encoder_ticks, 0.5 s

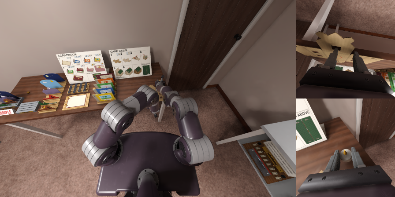R joints -10 75 43 17 44 -20 146, 737 -126 50, 86 -9 -50, -11 -99 0, 37. L joints -40 51 44 74 60 -34 -15, 483 -29 18, 64 9 -76, -14 99 0, 48. Torso joints 755. Base. Head 0 57. Camera 13 -1 837, 54 0 -84, 0 -100 0
1935,2903,2541,2244,2550,1816,3705,37,1587,2632,2543,2890,2735,1662,1877,48,755,0,0,2048,2047,2699

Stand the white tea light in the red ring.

1935,2899,2547,2244,2547,1815,3707,34,1586,2602,2550,2915,2729,1659,1877,48,755,0,0,2048,2046,2699
